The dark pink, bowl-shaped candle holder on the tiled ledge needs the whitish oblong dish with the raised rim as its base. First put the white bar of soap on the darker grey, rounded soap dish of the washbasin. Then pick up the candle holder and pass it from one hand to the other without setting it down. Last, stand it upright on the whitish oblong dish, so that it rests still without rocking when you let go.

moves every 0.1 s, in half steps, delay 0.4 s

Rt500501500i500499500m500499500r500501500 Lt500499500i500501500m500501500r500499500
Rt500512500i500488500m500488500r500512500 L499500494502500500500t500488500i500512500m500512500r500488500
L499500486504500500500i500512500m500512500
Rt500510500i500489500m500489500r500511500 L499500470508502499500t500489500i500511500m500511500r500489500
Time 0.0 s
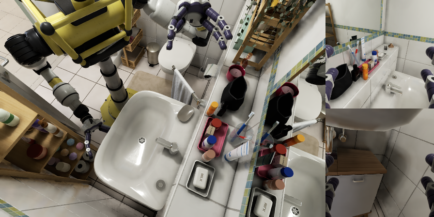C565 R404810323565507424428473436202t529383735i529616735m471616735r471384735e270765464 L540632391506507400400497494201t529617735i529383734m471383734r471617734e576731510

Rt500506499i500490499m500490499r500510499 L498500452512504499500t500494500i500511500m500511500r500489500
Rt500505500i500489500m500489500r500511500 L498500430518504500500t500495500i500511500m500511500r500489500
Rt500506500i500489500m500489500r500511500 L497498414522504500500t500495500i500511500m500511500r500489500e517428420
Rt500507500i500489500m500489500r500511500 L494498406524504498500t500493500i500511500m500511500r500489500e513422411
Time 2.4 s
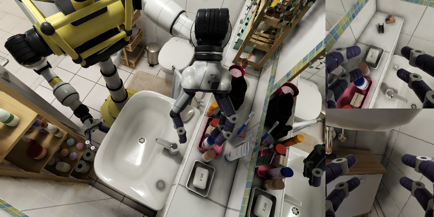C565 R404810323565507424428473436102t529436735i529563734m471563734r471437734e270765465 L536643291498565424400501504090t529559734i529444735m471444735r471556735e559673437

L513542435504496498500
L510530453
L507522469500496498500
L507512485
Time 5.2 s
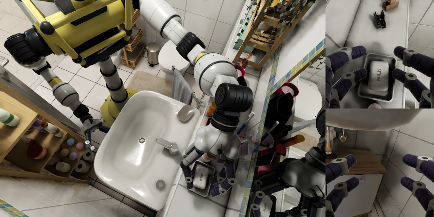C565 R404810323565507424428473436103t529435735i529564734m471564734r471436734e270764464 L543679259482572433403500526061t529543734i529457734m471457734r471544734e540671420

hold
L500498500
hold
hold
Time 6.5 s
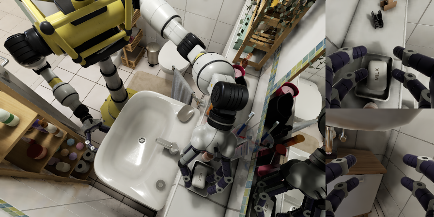C565 R404810323565507424428473436103t529435735i529564734m471564734r471436734e270764464 L540679260483572433403501525056t529541734i529459734m471459734r471541734e541673421

Lt500498501i500502501m500497501r500503501
Lt500497501
L502500500i500503501
Lt500499500i500500501m500501500r500499500
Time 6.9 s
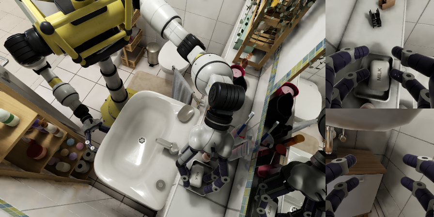C565 R404810323565507424428473436103t529435735i529564734m471564734r471436734e270764464 L539680261483572433403501525045t529536733i529466733m471463734r471538733e541673421

Lt500498499i500504499m500507499r500493499
Lt500495498i500509497m500512498r500488498
Lt500492498i500512496m500513497r500486497
Lr500488497
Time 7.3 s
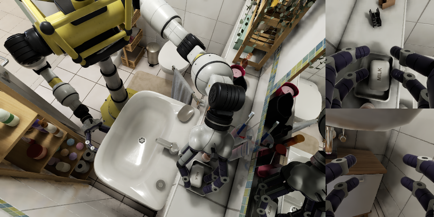C565 R404810323565507424428473436103t529435735i529564734m471564734r471436734e270764464 L539680261483572433403500525043t529534735i529466734m471460734r471540734e541673421

Li500505499m500511497
hold
Lt500506502i500490503m500504500r500496500
Lm500505500r500495500
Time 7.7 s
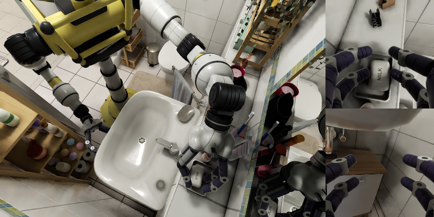C565 R404810323565507424428473436103t529435735i529564734m471564734r471436734e270764464 L539680261483572433403500525031t529530733i529473732m471464734r471537734e541673421

L502500500i500491503r500494501
Lm500507500r500493500
Lr500492500
Lm500508499r500491498
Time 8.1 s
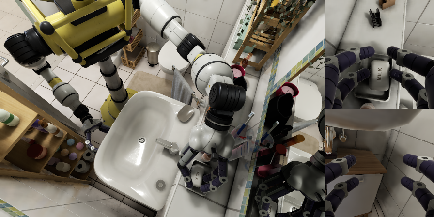C565 R404810323565507424428473436103t529435735i529564734m471564734r471436734e270764464 L539680261483572433403500525030t529529733i529473732m471463735r471537734e541673421

Lm500509498
Lt500496500i500505500m500507498r500492498
L500496498m500505498r500495498
L500488498t500496500i500505500m500504498
L496472500t500496500i500505500r500496498
L490458505498498500500t500499500i500502499m500507498r500493498
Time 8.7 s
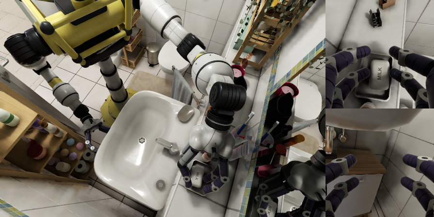C565 R404810323565507424428473436103t529435735i529564734m471564734r471436734e270764464 L539679261483572433403500525039t529532734i529467734m471464736r471537736e541673421

L471454516498496500500t500497499i500505498m500511497r500489497
L452462528500494500500t500495498i500509497m500516496r500484496
L431472544500492500500i500509497m500517496r500483496e513530511
L419482557500488500500t500496498r500484495
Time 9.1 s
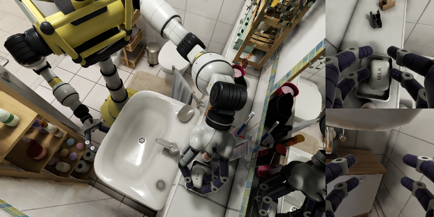C565 R404811323565507424428473436103t529435735i529564734m471564734r471436734e270764464 L539677260483572433403500525029t529527734i529473735m471463735r471537736e541671420

L420500573502486500500m500516495
L431514582502486502500m500516495r500484495e527556530
L446530593502488504500e529562534
L462544596504488504500e529564540
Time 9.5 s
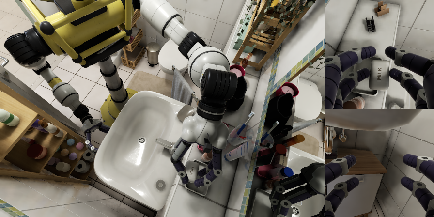C565 R404811323565507424428473436103t529435735i529564734m471564734r471436734e269764463 L528668267487572431402501519014t529522732i529482731m471464735r471536735e544676423

L478556598504488504500e532562545
L490562595506488503500e532562549
L502566594506488503500e530560552
L510570593506488503500e529560556
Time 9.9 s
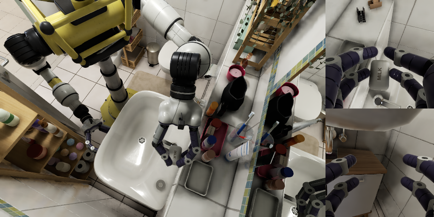C565 R404810323565507425429473436103t529435735i529564734m471564734r471436734e269764463 L516670282495570429400502509011t529521731i529483731m471464735r471536735e549685429

L518572591506488501500e529560560
L524574588506488501500e527558564
L527574584506488501500e526554566
L531572582504488502500e524552570
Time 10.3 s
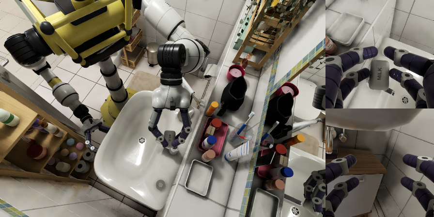C565 R404810323565507425429473436103t529435735i529564734m471564734r471436734e269764463 L513684304503570429400501497011t529521731i529483731m471464735r471536735e558703443

L535576583504486502500e525552576
L539576581504486502500e521550579
L543576579506486501500e519546581
L545576579506486501500e517546585
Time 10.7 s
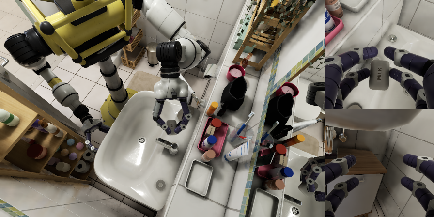C565 R404810323565507425429473436103t529435735i529564734m471564734r471436734e269764463 L517696320508570429401500489011t529521731i529483731m471464735r471536735e562713454

L549574576504486500500e516542589
L550574574504486500500e514540593
L548568568504488500500e512534589
L546564564504488502500
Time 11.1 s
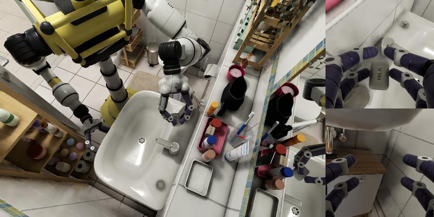C565 R404810323565507425429473436103t529435735i529564734m471564734r471436734e269764463 L525712337515570430402500479011t529521731i529483731m471464735r471536735e567725471

L534546547502490500500
L520528528502494500500
L509512511
L504504504
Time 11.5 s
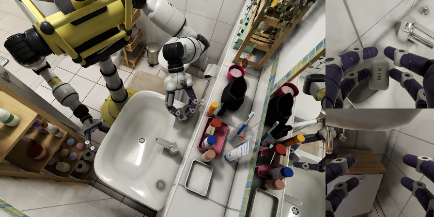C565 R404810323565507425429473436103t529435735i529564734m471564734r471436734e269764463 L535727352521571433405500470011t529521731i529483731m471464735r471536735e569734491

hold
hold
L500500500
hold
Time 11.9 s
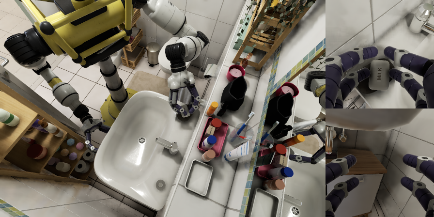C565 R404810323565507424428473436103t529435735i529564734m471564734r471436734e269764464 L540734359524571434406499466011t529521731i529483731m471464735r471536735e570737502

L500502500
L500504500
hold
hold
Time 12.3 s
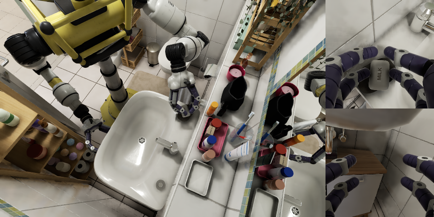C565 R404810323565507424428473436103t529435735i529564734m471564734r471436734e270764464 L541734360524571434406500466011t529521731i529483731m471464735r471536735e570737501

L500500500
hold
hold
hold
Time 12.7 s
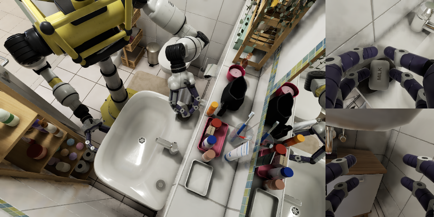C565 R404810323565507424428473436103t529435735i529564734m471564734r471436734e270764464 L541734359524572434406500466011t529521731i529483731m471464735r471536735e570737501

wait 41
L506502501
L512504503
L514506503
L512504501
L506502499
hold
L500500502
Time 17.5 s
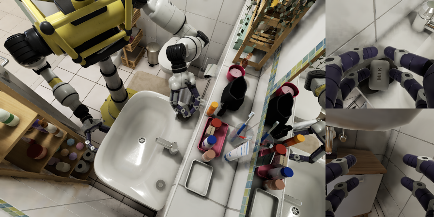C565 R404810323565507424428473436103t529435735i529564734m471564734r471436734e269764464 L543735360524572434406500465011t529521731i529483731m471464735r471536735e571737503

hold
hold
hold
hold
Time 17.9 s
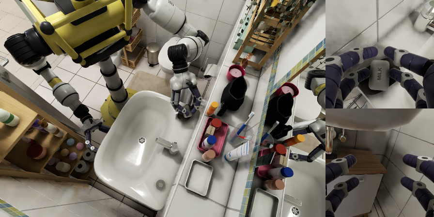C565 R404810323565507424428473436103t529435735i529564734m471564734r471436734e270764464 L543736360524572434406500466011t529521731i529483731m471464735r471536735e571737504

hold
L500502498502500500500
L500506498
L500508498
L500510500
L500508500
L500508500
